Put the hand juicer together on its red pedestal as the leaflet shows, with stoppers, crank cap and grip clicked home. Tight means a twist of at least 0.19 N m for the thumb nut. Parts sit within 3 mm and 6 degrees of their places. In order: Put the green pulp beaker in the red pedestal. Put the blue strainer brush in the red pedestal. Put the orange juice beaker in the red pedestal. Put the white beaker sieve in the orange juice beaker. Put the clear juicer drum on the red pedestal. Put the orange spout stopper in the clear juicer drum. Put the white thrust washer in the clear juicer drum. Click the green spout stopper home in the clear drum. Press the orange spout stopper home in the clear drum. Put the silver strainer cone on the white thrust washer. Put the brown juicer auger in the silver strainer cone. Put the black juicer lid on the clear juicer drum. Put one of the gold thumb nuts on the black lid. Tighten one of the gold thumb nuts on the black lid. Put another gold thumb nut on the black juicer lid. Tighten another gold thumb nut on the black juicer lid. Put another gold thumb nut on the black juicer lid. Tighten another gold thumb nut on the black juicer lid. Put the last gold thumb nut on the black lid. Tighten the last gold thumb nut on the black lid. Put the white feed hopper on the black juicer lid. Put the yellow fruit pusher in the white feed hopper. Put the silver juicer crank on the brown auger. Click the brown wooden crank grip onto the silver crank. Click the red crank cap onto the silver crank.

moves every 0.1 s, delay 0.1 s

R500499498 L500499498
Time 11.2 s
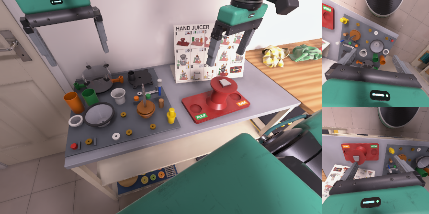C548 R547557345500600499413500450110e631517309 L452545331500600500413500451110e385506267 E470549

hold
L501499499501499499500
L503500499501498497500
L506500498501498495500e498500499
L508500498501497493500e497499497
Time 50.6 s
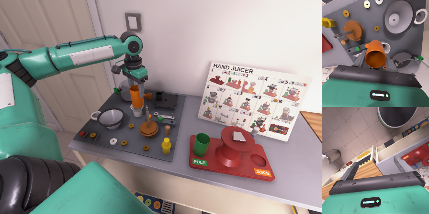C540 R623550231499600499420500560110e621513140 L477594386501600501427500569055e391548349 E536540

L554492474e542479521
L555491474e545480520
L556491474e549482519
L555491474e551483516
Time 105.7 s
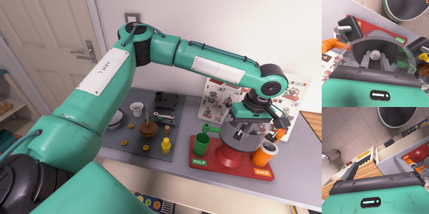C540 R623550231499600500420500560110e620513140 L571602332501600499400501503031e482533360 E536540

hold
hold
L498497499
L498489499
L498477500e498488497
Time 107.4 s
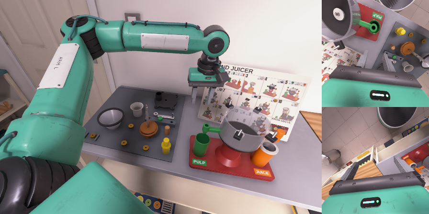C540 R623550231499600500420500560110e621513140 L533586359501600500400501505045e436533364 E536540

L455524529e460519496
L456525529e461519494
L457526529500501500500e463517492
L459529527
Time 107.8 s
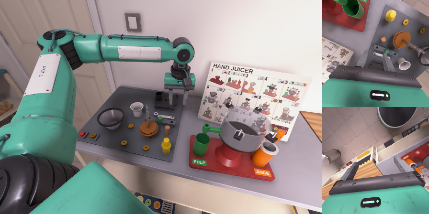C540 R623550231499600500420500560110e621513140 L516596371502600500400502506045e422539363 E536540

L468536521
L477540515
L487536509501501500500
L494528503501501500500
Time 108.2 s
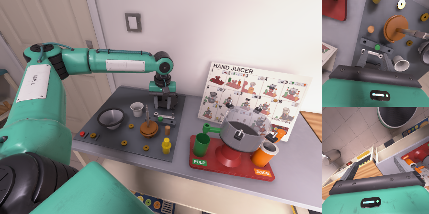C540 R623550231499600500420500560110e621513140 L502614382502600500400502507045e410549360 E536540

L498519500
L500512499
L500507499
L500504499
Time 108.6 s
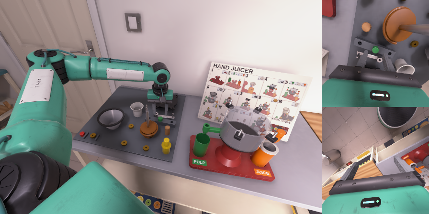C540 R623550231499600500420500560110e621513140 L501622382502600500400502508045e410551360 E536540

hold
hold
hold
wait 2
L500499499e503497501
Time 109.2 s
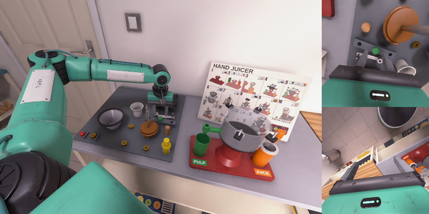C540 R623550231499600500420500560110e621513140 L501623382502600500400502508045e411552360 E536540

Le503497501
hold
hold
L499507499500500500497
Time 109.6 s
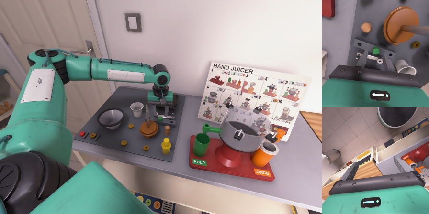C540 R623550231499600499420500560110e621513140 L501623382502600500400502508045e411551360 E536540

L499515499
L499515499
L499512499
L499508499
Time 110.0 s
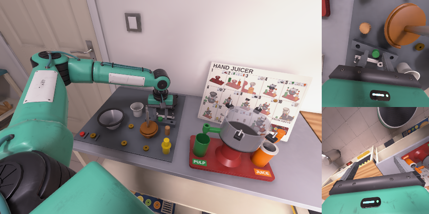C540 R623550231499600499420500560110e621513140 L501630382502600500400502508042e412553361 E536540

L499504499
hold
L500500500
hold
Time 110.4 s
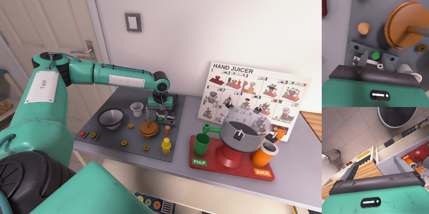C540 R623550231499600500420500560110e621513140 L501631382502600500400502508042e412554361 E536540

hold
L499499499
hold
R500499498
R501499498501500500500
R501499497
R501498496501501500500e497500497
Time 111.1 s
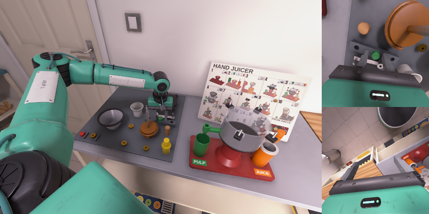C540 R623550231499600500420499560110e621514139 L501631382502600500400502508042e412554361 E536540

R502497496502501500500e496500496
R502497496503501500500e497502495
R503498495503502500500e498504494
R503498494503502500500e498505494
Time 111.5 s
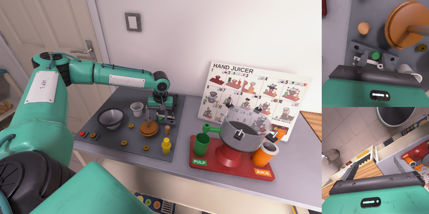C540 R624549230499600503421497561110e620515137 L501631382502600500400502508042e412554361 E536540

R504497494503501500500e497505493
R504497494503501500500e497505493
R504497494504502501500e497507492
R505497493504502501500e497508491
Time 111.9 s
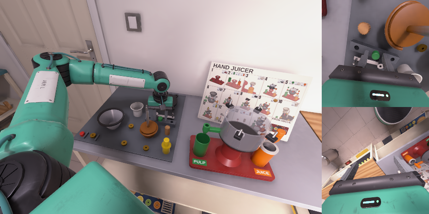C540 R626548227499600508422494562110e619517134 L501631382502600500400502508042e412554361 E536540

R505497493504501500500e498509491
R505497493505501500500e498510491
R505497493506501501500e497512490
R505497493506501501500e498513491
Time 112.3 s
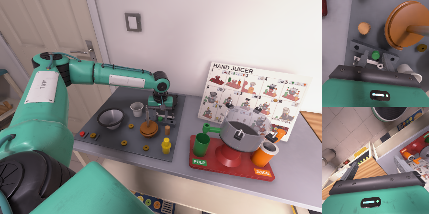C540 R629547225498599516424488563110e617524128 L501631382502600500400502508042e412554361 E536540

R505498493505501501500e499513492
R505498494506501501500e499514492
R505498495506501501500e499515492
R505499495506500501500e500515494
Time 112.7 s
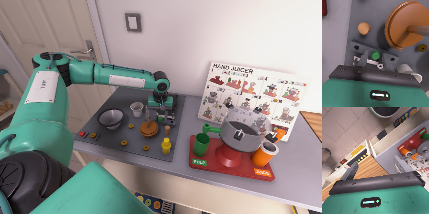C540 R631546223497597524425482563110e617529125 L501631382502600500400502508042e412554361 E536540

R505499496506500501500e501517494
R504498497507500501500e502518496
R504498498507499501500e504519498
R504498499507498501500e504517499
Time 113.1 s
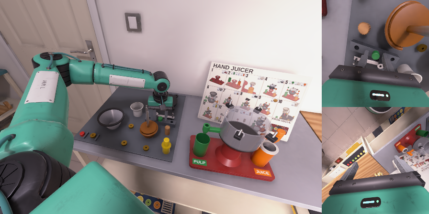C540 R634546221495593535425473560110e617539122 L501631382502600500400502508042e412553361 E536540

R504499501507498501500e505518500
R503498502507498501500e507518503
R503497503507498500500e508519504
R502497505506497500500e509518505
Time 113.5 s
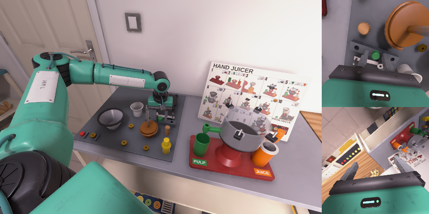C540 R636545222492590544424466555110e618545122 L501631382502600500400502508042e412554361 E536540

R502496506506497500500e510515508
R501495507506497500500e510516507
R501495508506496499500e510514508
R500494509506495498500e511512510
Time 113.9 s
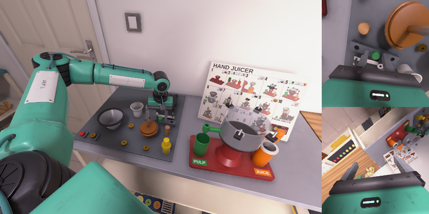C540 R637544225490584553421461547110e623553125 L501631382502600500400502508042e412554361 E536540

R499492510506496498500e512511511
R499491511506496498500e512508512
R498490511505495498500e511505511
R497490511505495498500e511502512
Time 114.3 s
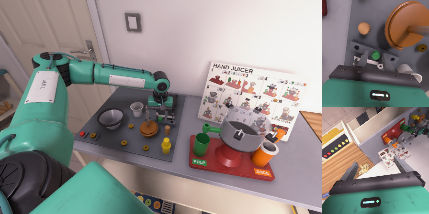C540 R637541230489580558417460539110e626557128 L501631382502600500400502508042e412554361 E536540

R497488512505495497500e510501512
R497487512504496496500e510499513
R496487511504496496500e510497513
R495486511504496496500e509496512 Le503496501
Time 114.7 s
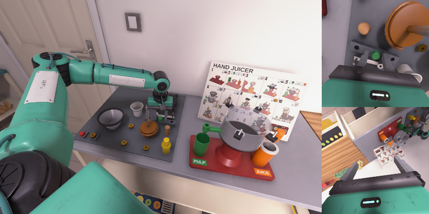C540 R636536235488577563413462530110e630557133 L501630382502600500400502508042e412553361 E536540

R495485510503496495500e508495513
R495485510502496495500e509494514
R495489512498494494500
R496499518490491493500
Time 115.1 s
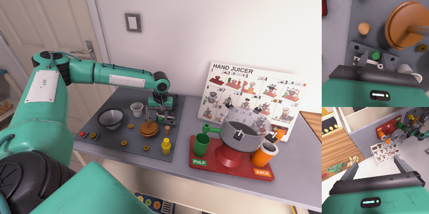C540 R635530241489575565408468522110e636555142 L501631382502600500400502508042e412553361 E536540

R497504529485491494500e520476545
R496503540486494497500e507452530
R492500546488496498500e505448534
R489503553488497498500e506450545
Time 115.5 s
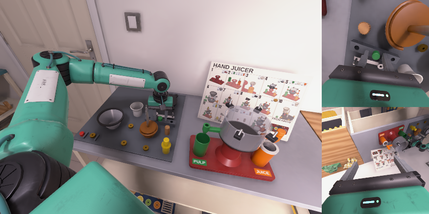C540 R633530253487586550404477516110e642540158 L501631382502600500400502508042e411552361 E536540

R488507550489498498500e506466547
R488509544491498499500
R486510542492498499500
R484512540493498498500
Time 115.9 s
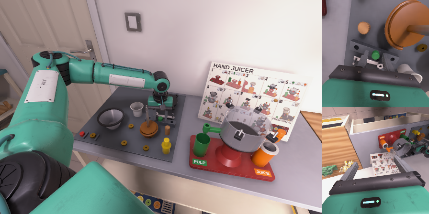C540 R629533273488593535403481516110e644529173 L501631382502600500400502508042e412553361 E536540

R483512538493498498500e498483544
R482513536493499498500e496484543
R482513534493499498500e495487542
R482514532494498498500e494491541
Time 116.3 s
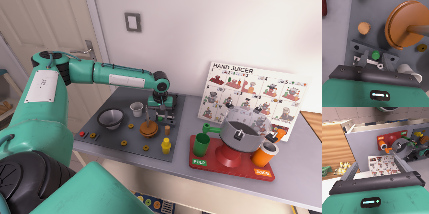C540 R621540292490597522402486516110e643521197 L501631382502600500400502508042e412553361 E536540

R482514529495498498500e493493538
R482514526495499497500e491493536
R482513524495499497500e491495534
R483513522495499498500e491497533
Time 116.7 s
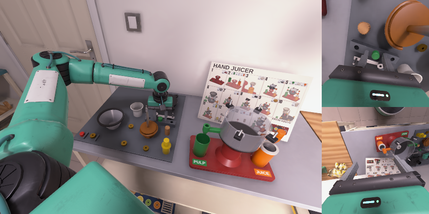C540 R615546304493599514401491514110e640518209 L501631382502600500400502508042e412553360 E536540

R483513520496499498500e491498529
R484513518497499498500e490498527
R485512515497499498500
R487510513497499498500
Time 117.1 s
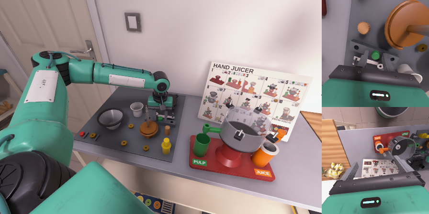C540 R607552314496600507401495513110e636516222 L501631382502600500400502508042e412553360 E536540

R488509511498499498500
R489508510498499499500
R491507508498499499500
R492506506
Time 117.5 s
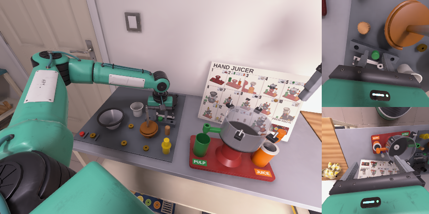C540 R602556320498600502401498512110e633516231 L501631382502600500400502508042e412553360 E536540

R494505504499500499500
R496503502
R497501501
R499500500
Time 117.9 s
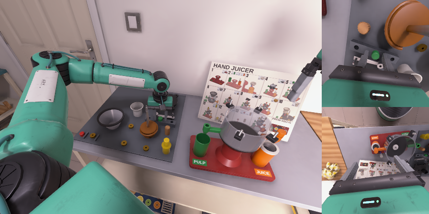C540 R599559322500600500401500512110e631516235 L501631382502600500400502508042e412553360 E536540

hold
hold
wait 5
R501499498500500500460 L500499499500500500472
R501499498500500500460
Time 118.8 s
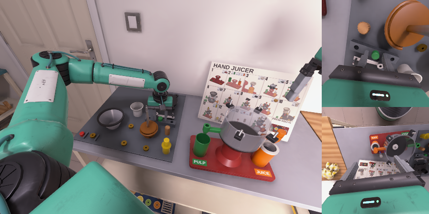C540 R599559323500600500401500512110e631516235 L501631382502600500400502508042e412553360 E536540

R500499498500500500460
R500499498500500500460
R500499498500500500478
hold
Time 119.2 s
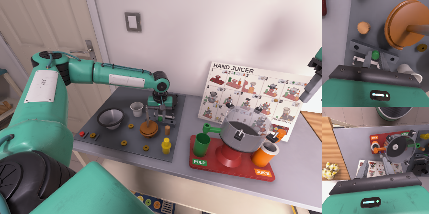C540 R599559323500600500401500512042e631516235 L501631382502600500400502508022e412553360 E536540

R500505500e499500503 L500493498
R500516503e500504505 L500484499
R501530505 L502475497
R502543506500500499500 L505469494
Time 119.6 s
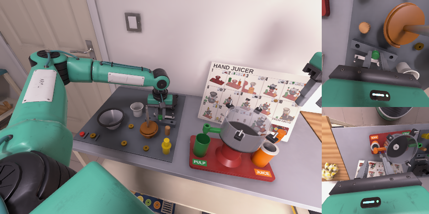C540 R599564324500600500401500512042e631517236 L501627382502600500400502508022e411552360 E536540

R502546505 L514465485500501501500
R500539502 L526464473500503501500
R500528499e502512504 L533463465500503500500e527482509
R501518498500500500500 L534464462500502500500e531481508
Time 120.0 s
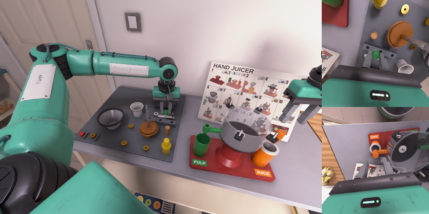C540 R599583326501600499401501511042e633526238 L509612373501600500401501511022e415547361 E536540

R500511498 L535463462500502500500e533479507
R499506499 L535464463500503500500e536479506
R500503499 L536464463499503500500e538478504
L535464462499503500500e539477502
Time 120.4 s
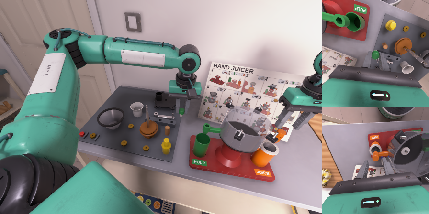C540 R599588326501600499401501511042e634528239 L524596357501600500401501514022e428538363 E536540

L535463462500503500500e540478500
L534464464e541477497
L527479471500502499500e533485497
L517499481
